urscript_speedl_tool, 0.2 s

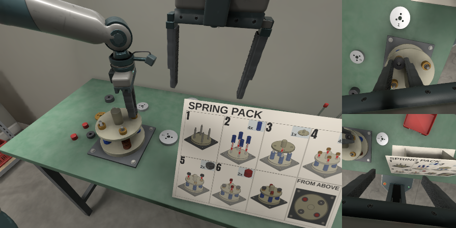R 74 183 297, 0 100 0, 96 0 -29, 128. L -139 383 453, 0 100 0, 5 0 -100, 31. Base. Head 17 41. Camera 521, 0 66 75, 100 0 0

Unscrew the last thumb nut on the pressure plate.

speedl(in_tool([0.000, 0.000, 0.000, 0.00, 0.00, 0.00]), a=5) # right
rq_move(0) # right
speedl(in_tool([0.000, 0.000, -0.001, 0.00, -0.01, -2.04]), a=5) # left
rq_move(254) # left
set_base([0.000, 0.000, 0.00])
set_head([0.00, 0.00])
